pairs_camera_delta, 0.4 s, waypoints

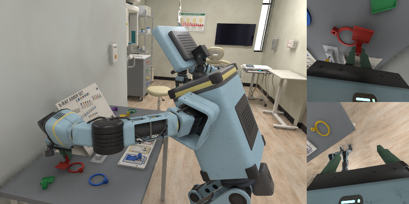R 201 -76 1526, -3 94 33, 52 -27 81, 110. L -385 244 931, 5 78 63, -97 -12 22, 15. Base. Camera 605, 3 -94 -33

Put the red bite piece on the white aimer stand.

R: position x=+0 y=+0 z=+0 | L: position x=+140 y=-26 z=+7 rotation rx=-1.4 ry=+25.6 rz=+8.7 grip=-15 | base forward=+0 left=+0 turn_left=+0.0
